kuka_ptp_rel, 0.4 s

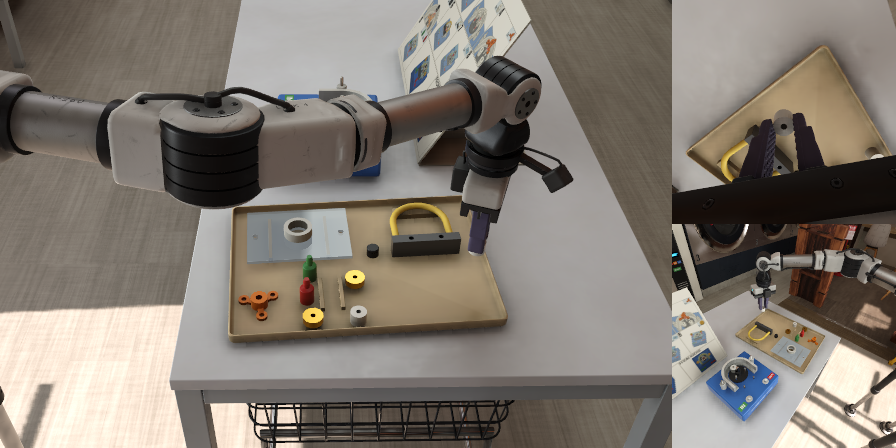R joints 36 91 -100 61 -84 83 -123, 891 -65 88, -1 1 -100, -53 -85 0, 20. Torso joints 592. Base. Camera 534 -769 750, 17 75 -64, 98 -22 0

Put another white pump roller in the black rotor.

PTP_REL {A1 -1.87, A2 4.59, A3 2.16, A4 9.05, A5 2.21, A6 2.20, A7 20.37}
GRIP(0.4)
